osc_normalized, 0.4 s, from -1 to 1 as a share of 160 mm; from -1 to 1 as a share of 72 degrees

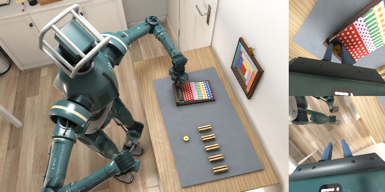R 302 -286 221, -23 18 -96, 97 10 -22, 30. L 383 306 77, -1 0 -100, 90 -44 -1, 25. Base. Camera 597 -540 1237, -27 50 -82, 94 33 -11

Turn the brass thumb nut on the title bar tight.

[0.000, 0.000, 0.000, 0.000, 0.000, 0.000, 0.46, 0.001, 0.002, 0.000, -0.007, 0.000, -0.691, 0.69, 0.000, 0.000, 0.000]
